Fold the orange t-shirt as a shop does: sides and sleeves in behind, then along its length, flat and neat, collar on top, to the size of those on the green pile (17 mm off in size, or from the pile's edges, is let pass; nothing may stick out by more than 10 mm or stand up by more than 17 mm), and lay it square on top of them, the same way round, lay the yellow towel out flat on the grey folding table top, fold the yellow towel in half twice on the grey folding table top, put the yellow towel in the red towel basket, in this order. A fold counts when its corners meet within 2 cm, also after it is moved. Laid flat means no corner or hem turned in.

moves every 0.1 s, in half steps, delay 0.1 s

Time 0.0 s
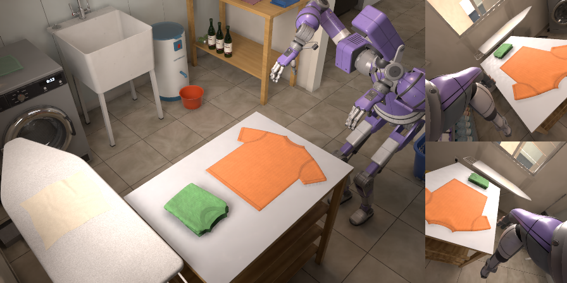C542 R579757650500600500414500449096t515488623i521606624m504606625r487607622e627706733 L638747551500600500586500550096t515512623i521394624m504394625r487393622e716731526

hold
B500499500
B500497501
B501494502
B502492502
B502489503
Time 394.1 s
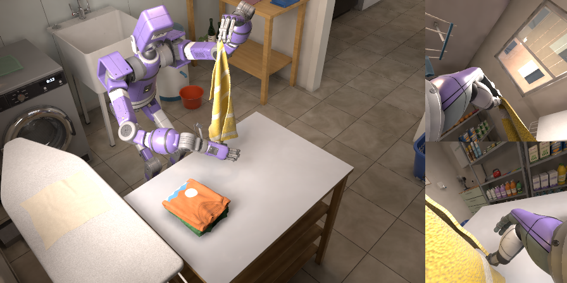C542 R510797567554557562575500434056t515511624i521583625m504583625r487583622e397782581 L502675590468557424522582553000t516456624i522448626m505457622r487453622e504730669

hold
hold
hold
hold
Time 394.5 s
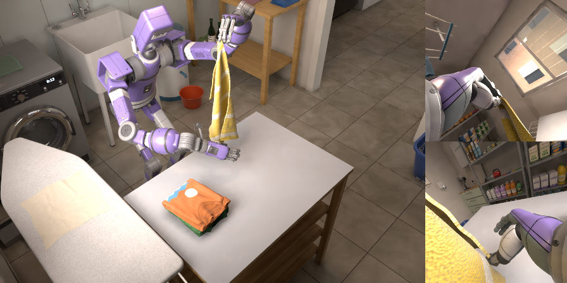C542 R510797567554557562575500434056t515511624i521583625m504583625r487583622e397782581 L502675590468557424522582553000t516456624i522448626m505457622r487453622e504730669

hold
hold
hold
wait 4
R494500508
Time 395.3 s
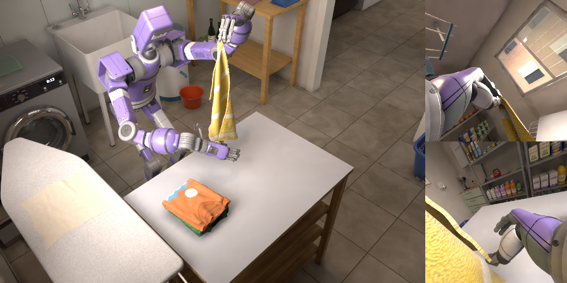C542 R510797567554557562575500434056t515511624i521583625m504583625r487583622e397782581 L502675590468557424522582553000t516456624i522448626m505457622r487453622e504730669

R489498517
R486498520
R488496518
R493490512
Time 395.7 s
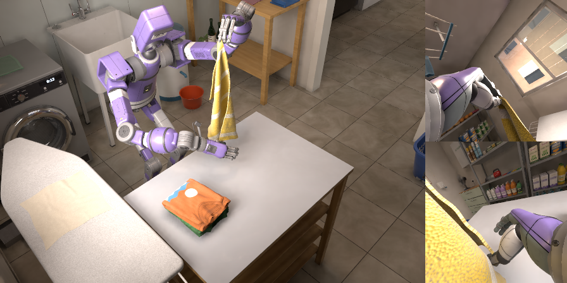C542 R508797570554558561575499434056t515511624i521583625m504583625r487583622e394784581 L502675590468557424522582553000t516456624i522448626m505457622r487453622e504730669

R498480506
R502476501
R503476500
R503474500
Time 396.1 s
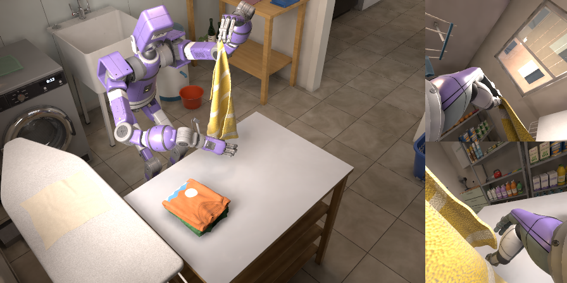C542 R507793571554557561575500434056t515511624i521583625m504583625r487583622e392783580 L502675590468557424522582553000t516456624i522448626m505457622r487453622e504730669

R502474501
R502474501
R503476500
R502484501
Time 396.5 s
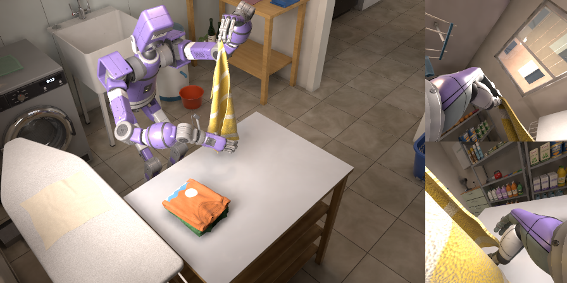C542 R508788571554557562575500434056t515511624i521583625m504583625r487583622e393780579 L502675590468557424522582553000t516456624i522448626m505457622r487453622e504730669

hold
hold
hold
hold
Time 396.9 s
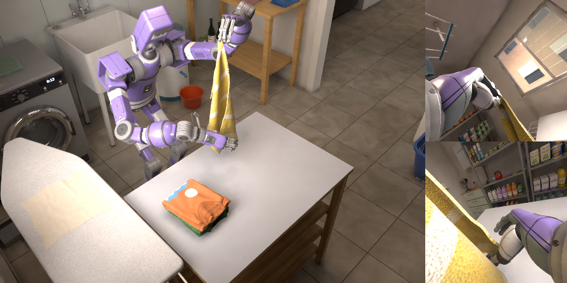C542 R508786571554558562575500434056t515511624i521583625m504583625r487583622e394779579 L502675590468557424522582553000t516456624i522448626m505457622r487453622e504730669

hold
hold
hold
hold
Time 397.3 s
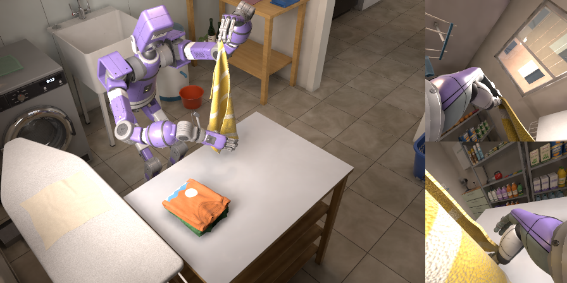C542 R508786571554557562575500434056t515511624i521583625m504583625r487583622e394779579 L502675590468557424522582553000t516456624i522448626m505457622r487453622e504730669

hold
hold
hold
hold
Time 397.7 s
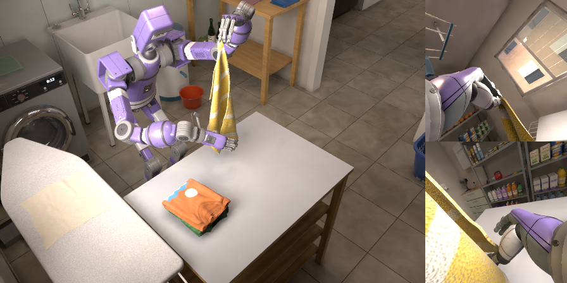C542 R508786571554557562575500434056t515511624i521583625m504583625r487583622e394779579 L502675590468557424522582553000t516456624i522448626m505457622r487453622e504730669

hold
hold
hold
hold
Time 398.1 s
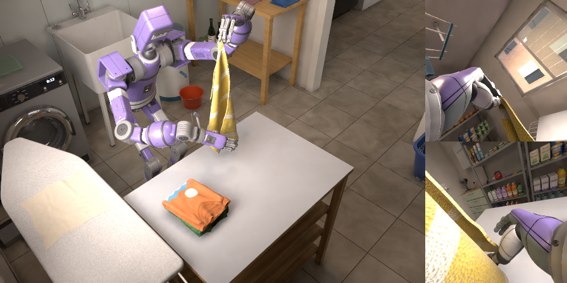C542 R508786571554557562575500434056t515511624i521583625m504583625r487583622e394779579 L502675590468557424522582553000t516456624i522448626m505457622r487453622e504730669

hold
hold
hold
R503500497t500502500i500499500m500499500r500499500
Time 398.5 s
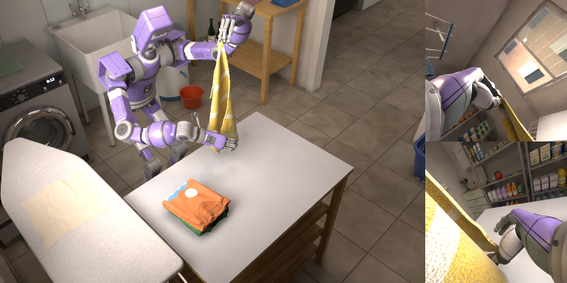C542 R508786571554557562575500434056t515511624i521583625m504583625r487583622e394779579 L502675590468557424522582553000t516456624i522448626m505457622r487453622e504730669

R504500495t500508500i500493500m500493500r500493500
Rt500513500i500488500m500488500r500488500
R503500497t500512500i500488500m500488500r500488500
R504500495t500510500i500488500m500488500r500487500
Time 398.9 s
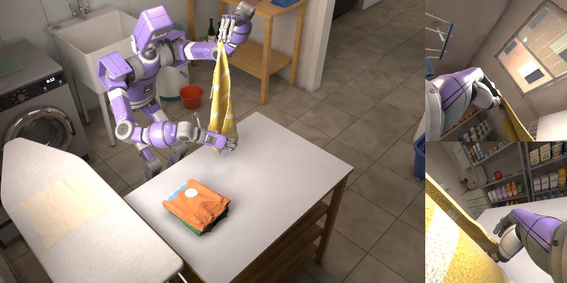C542 R508786571554557562575500434038t515521624i521573626m504573625r487574622e394779579 L502675590468557424522582553000t516456624i522448626m505457622r487453622e504730669

R505500497t500509500i500490500m500490500r500494500
R505498497t500505500i500494500m500495500r500494500
R504498495t500503500i500496500m500496500r500496500
R504500495t500499500m500499500r500495500
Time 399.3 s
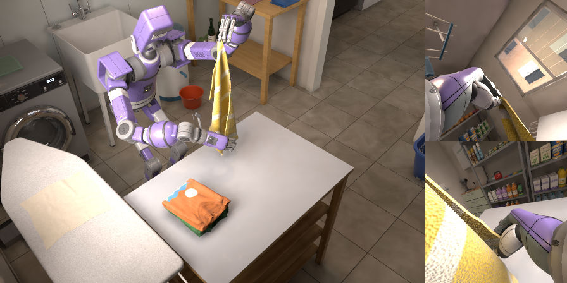C542 R509786570554557562575500434018t515530624i521562626m504563625r487564622e396779579 L502675590468557424522582553000t516456624i522448626m505457622r487453622e504730669

R504502498t501505499i500496499m500498500r500493500
R504500498t500502500i500500499r500500499
R503500497t500503499i500498499r500498499
R503500497t500500501i500502501r500503500
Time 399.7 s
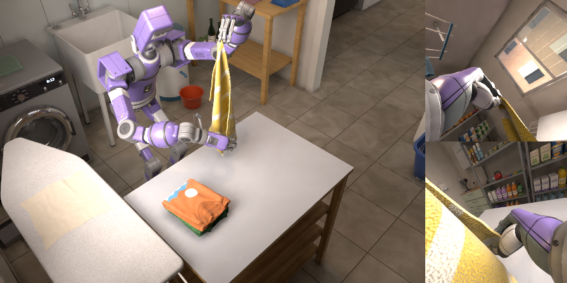C542 R510786569554557562575500434012t515533624i521559625m504561625r487558622e397778579 L502675590468557424522582553000t516456624i522448626m505457622r487453622e504730669

hold
hold
hold
hold
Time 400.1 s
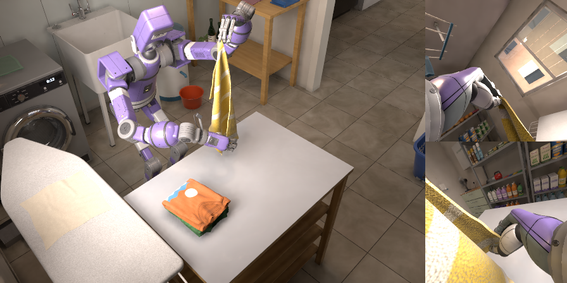C542 R510786569554557562575500434013t515532625i521561626m504561625r487561622e397778579 L502675590468557424522582553000t516456624i522448626m505457622r487453622e504730669

hold
hold
hold
hold
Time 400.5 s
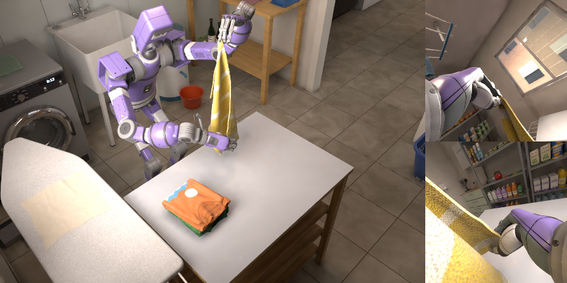C542 R510786569554557562575500434013t515532625i521561626m504561625r487561622e397778579 L502675590468557424522582553000t516456624i522448626m505457622r487453622e504730669

hold
hold
hold
hold
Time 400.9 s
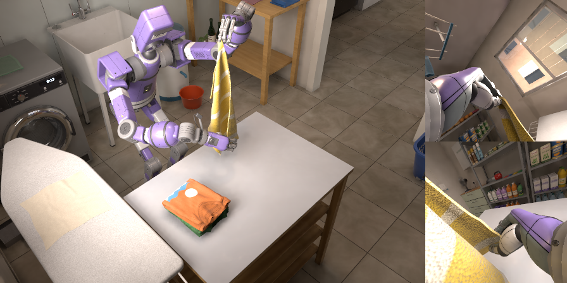C542 R510786569554557562575500434013t515532625i521561626m504561625r487561622e397778579 L502675590468557424522582553000t516456624i522448626m505457622r487453622e504730669

hold
hold
hold
hold
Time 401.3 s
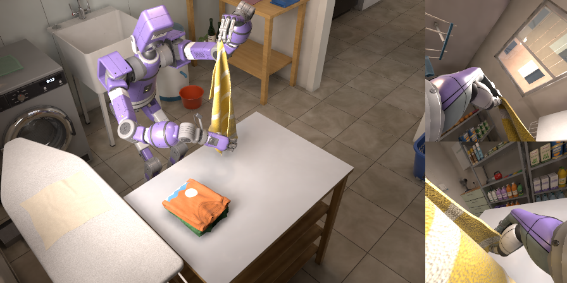C542 R510786569554557562575500434013t515532625i521561626m504561625r487561622e397778579 L502675590468557424522582553000t516456624i522448626m505457622r487453622e504730669

hold
hold
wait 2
R494498495
R489496491
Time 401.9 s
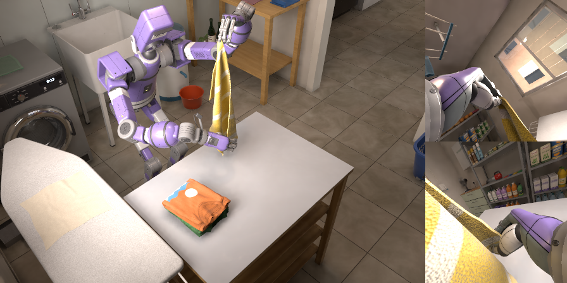C542 R510786569554557562575500434013t515532625i521561626m504561625r487561622e397778579 L502675590468557424522582553000t516456624i522448626m505457622r487453622e504730669

R486496489m500501500
R488498490
R494500492
hold
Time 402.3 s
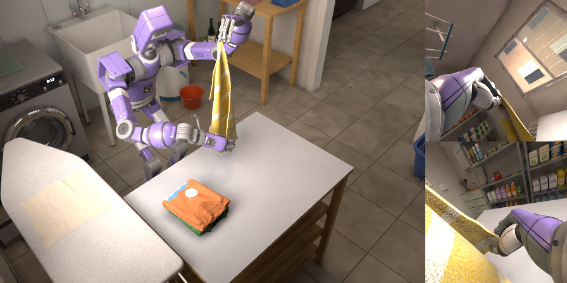C542 R508785567554557562575500434014t515532625i521561626m504561625r487561622e395778579 L502675590468557424522582553000t516456624i522448626m505457622r487453622e504730669

hold
hold
hold
Rt500502500i500498500m500499500r500499500
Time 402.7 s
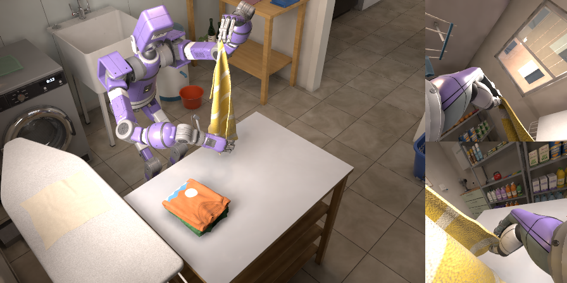C542 R508785566554557562575500434014t515532625i521561626m504562625r487561622e395778579 L502675590468557424522582553000t516456624i522448626m505457622r487453622e504730669

Rt500507500i500494500m500495500r500495500
Ri500493500
Rt500507500i500493500m500495500r500494500
Rt500508499i500493499m500495500r500494500
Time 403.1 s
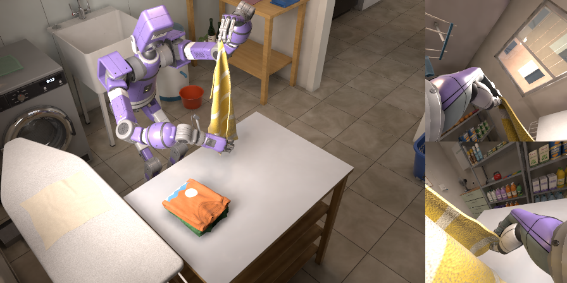C542 R508785566554557562575500434004t515538625i521556626m504558625r487557622e395778579 L502675590468557424522582553000t516456624i522448626m505457622r487453622e504730669

Rt500508499i500492498m500495500r500494500
Rt500507499i500493498m500494500r500494500
Rt500503498i499496498m500494499r500495500
Rt500505498i499495499
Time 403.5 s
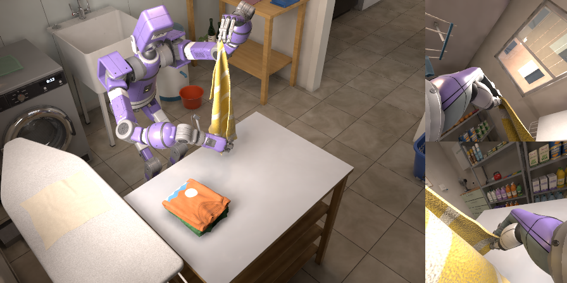C542 R508785566554557562575500434000t515539626i522554627m504553626r487550622e395778579 L502675590468557424522582553000t516456624i522448626m505457622r487453622e504730669

Rt501520493i498488496m500495497
Rt503534486i498482492m500493495
Rt505542480i498477489m501490494
hold
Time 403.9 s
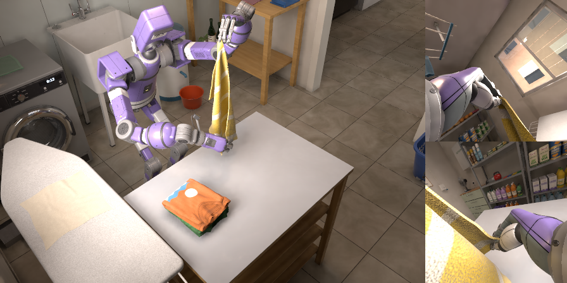C542 R508785566554557562575500434000t515539626i521553626m504551626r487547622e395778579 L502675590468557424522582553000t516456624i522448626m505457622r487453622e504730669

Rt505539480
hold
hold
hold
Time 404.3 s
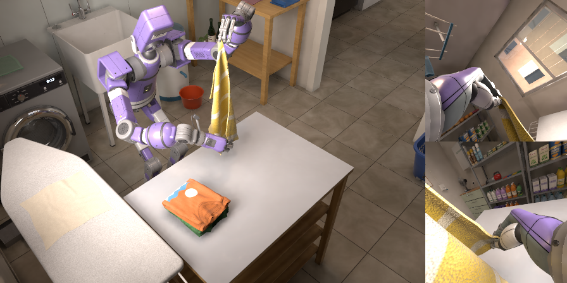C542 R508785566554557562575500434000t515541626i521554627m505551626r487547622e395778579 L502675590468557424522582553000t516456624i522448626m505457622r487453622e504730669

hold
hold
hold
hold
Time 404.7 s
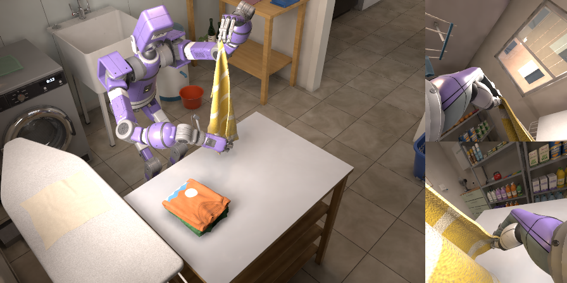C542 R508785566554557562575500434000t515541626i521554627m505551626r487547622e395778579 L502675590468557424522582553000t516456624i522448626m505457622r487453622e504730669

hold
hold
R483484499497500503500e480486489 L502502510
R466470498495502506500 L506506521
R458464497493502505500 L507508526501500498500
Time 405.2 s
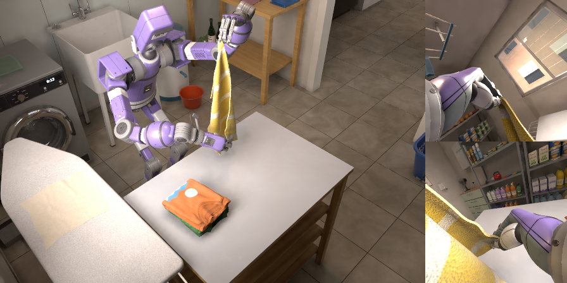C542 R505783566553559561575500434000t515541626i521554627m505551626r487547622e394777578 L503675591468557424522582553000t516456624i522448626m505457622r487453622e504731669

R460464498493502505500 L505508525
R460464498495502506500 L507510523
R460464498495502506500 L508510522e516510518
R460464498495502506500 L508508525502500501500e516508521
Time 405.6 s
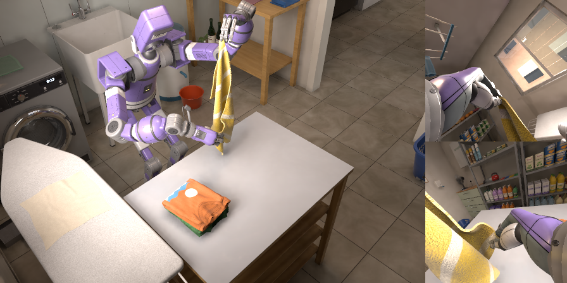C542 R496775566552564557574500433000t515541626i521554627m505551626r487547622e386773574 L504678596469558425523582553000t516456624i522448626m505457622r487453622e507734672

R460464498494502508500 L507506526503500500500e510510516
R461464497492500506500 L505506525
R461464497493500505500 L508510522
R460464498495502506500 L508510522
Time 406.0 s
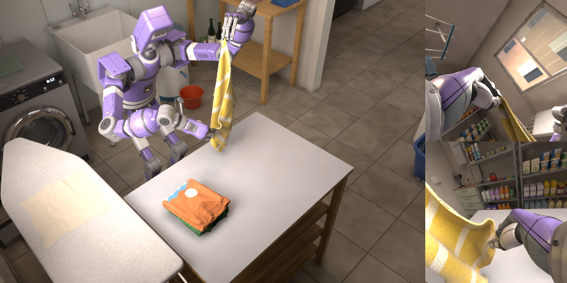C542 R487768565550569552573500431000t515541626i521554627m505551626r487547622e380768572 L506679602469559425523581554000t516456624i522448626m505457622r487453622e509736676

R460466498495502506500 L507508523
R460466498493502505500 L505508525503500500500
R460464498493502505500 L505508525
R461464497494502508500 L507508523
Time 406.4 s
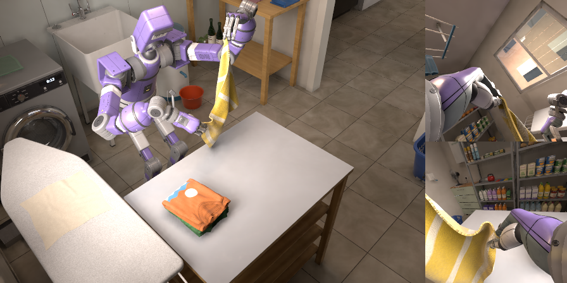C542 R479760564548573548571499430000t515541626i521554627m505551626r487547622e374764571 L507681607469560426523580555000t516456624i522448626m505457622r487453622e511739678

R461466497494502508500 L508510525
R466472501495500506500 L508520525501500498500
R471482504495500506500 L507530526
R472486506494500508500 L507534529503500500500
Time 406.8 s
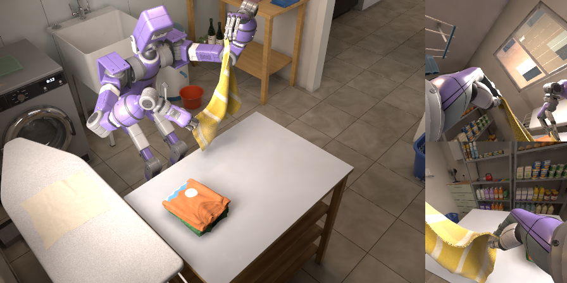C542 R471754564545578544571500429000t515541626i521554627m505551626r487547622e370759570 L509685613470560426524580555000t516456624i522448626m505457622r487453622e513742682

R472488506494500508500e480478499 L507534529504502498500
R474486507495500506500e482482500 L507534526
R472486506492502506500 L507536526503500500500
R475486505492502506500 L507536526503500500500
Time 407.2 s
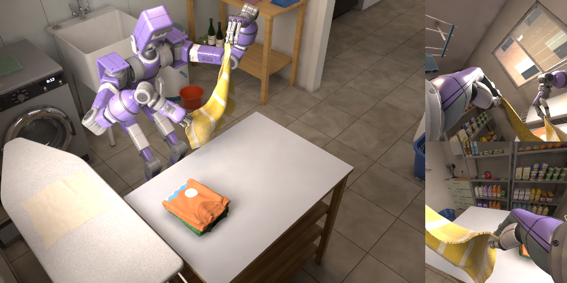C542 R464751565541582540570500429000t515541626i521554627m505551625r487547622e366755570 L510692619470562427524579557000t516456624i522448626m505457622r487453622e516749686

R475486505494500508500 L508536528503500500500
R473486504495500506500 L507532526503500500500
R472486506495500506500 L507534526503502500500
R472486506494500508500 L506536528504502498500
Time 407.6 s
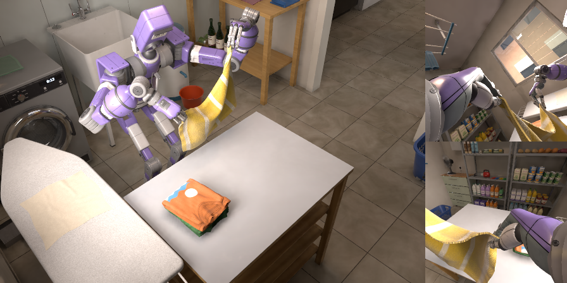C542 R458748566537586536570500428000t515541626i521554627m505551625r487547622e363753570 L512700625470563428524578558000t516456624i522448626m505457622r487453622e517756691

R474488507494500508500 L506534528
R474488507495502506500 L507534526503500500500
R472486506495502506500 L508536528503500500500
R472486506494500508500 L508534528503500500500
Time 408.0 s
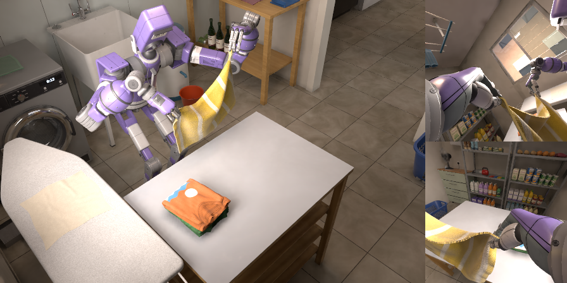C542 R453746567533589532569500428000t515541626i521554626m505551625r487547622e360750571 L513707630471565430525576560000t516456624i522448626m505457622r487453622e518763696

R472486506492500506500 L508534528504500498500
R473486504492500506500 L507534526
R475488505494500508500 L504536527
R481494508495500506500 L504536521503500500500
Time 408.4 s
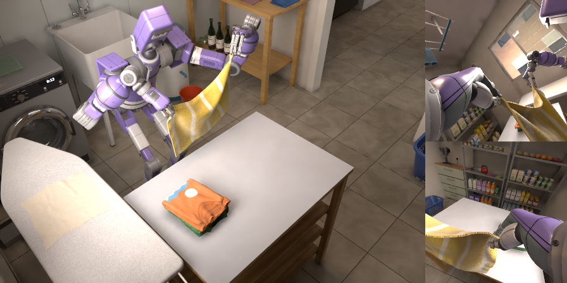C542 R446743568528592526569500427000t515541626i521554626m505551625r487547622e358748571 L515716637471566431526575561000t516456624i522448626m505457622r487453622e517769702

R488502508496500505500 L500534516
R491504508496500505500 L498532512
R491506508496500505500 L498532512503500500500
R491506508496500505500 L498534512504500498500
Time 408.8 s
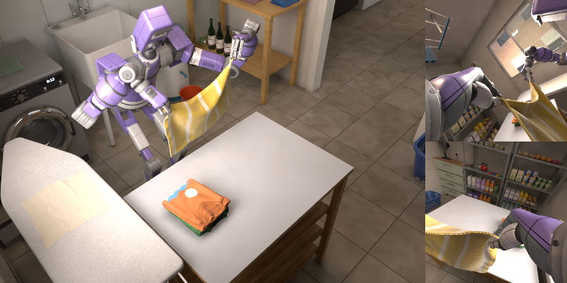C542 R443743570525594523569500427000t515541626i521554626m505551625r487547622e356747571 L515723640471567432526574562000t516456624i522448626m505457622r487453622e516776706

R490506510496500505500 L500534513
R491504508496500505500 L498534512
R491504508496500505500 L498534512503502500500
R490504510496500505500 L498534512
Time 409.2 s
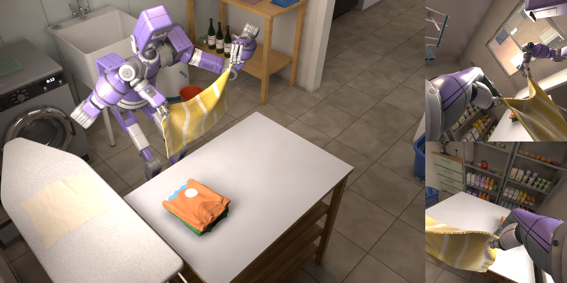C542 R441744572522595520569500427000t515541626i521554626m505551625r487547622e355746572 L515731643472568433526573563000t516456624i522448626m505457622r487453622e514781710

R490506510497500503500 L498534512
R491506508497500503500 L497534513501500498500
R491506508496500505500 L497532513
R491504508496500505500 L500532513503500500500
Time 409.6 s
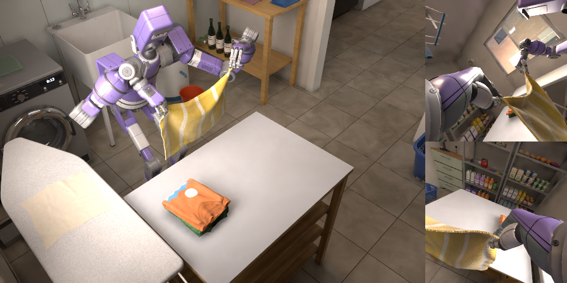C542 R439746573519596518568500427000t515541626i521554626m505551625r487547622e354746572 L514738646472569433527572564000t516456624i522448626m505457622r487453622e511787713

R492504509496500505500 L498534512503500500500
R492504509496500505500 L498534512
R491506508496500505500 L498530512503500500500
R493504505 L499518507
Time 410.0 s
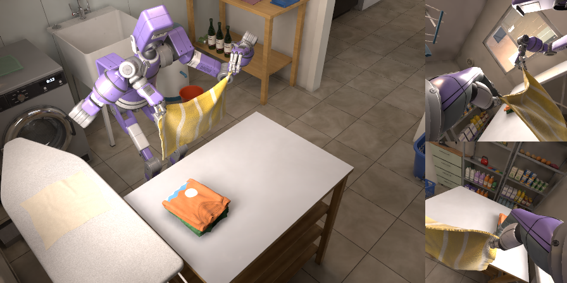C542 R437747575516598515568500427000t515541626i521554626m505551625r487547622e354746572 L514746648472570434527571565000t516456624i522447626m505457622r487453622e508792717

hold
L500500500
hold
L500500500
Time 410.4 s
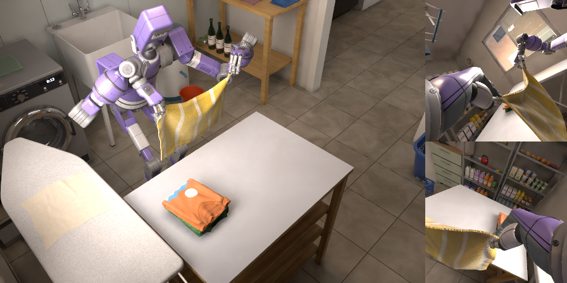C542 R436747576515598514568500427000t515541626i521554626m505551625r487547622e353746572 L514747649473571435527571565000t516456624i522448626m505457622r487453622e507793718

hold
hold
hold
hold
